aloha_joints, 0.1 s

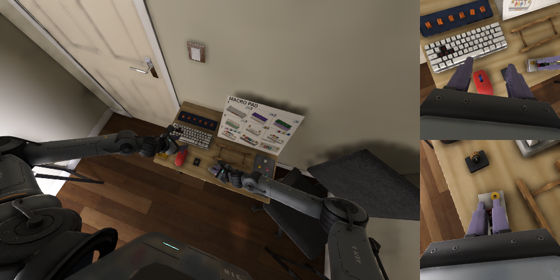R joints 52 26 -112 90 -11 -17 -124, 357 40 48, 15 60 -79, 97 -24 0, 14. L joints 31 74 -71 125 -21 -32 -103, 405 250 201, 51 -29 -81, -50 -87 0, 60. Torso joints 635. Base. Camera 213 19 902, 34 12 -93, 34 -94 0
[0.545, 1.297, -1.247, 2.181, -0.362, -0.556, -1.806, 0.64, 0.908, 0.452, -1.951, 1.578, -0.200, -0.291, -2.168, 0.15, 0.635, 0.000, 0.000, 0.000]

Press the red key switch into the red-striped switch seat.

[0.545, 1.297, -1.247, 2.181, -0.362, -0.556, -1.806, 0.64, 0.903, 0.448, -1.953, 1.568, -0.196, -0.286, -2.172, 0.00, 0.635, 0.000, 0.000, 0.000]
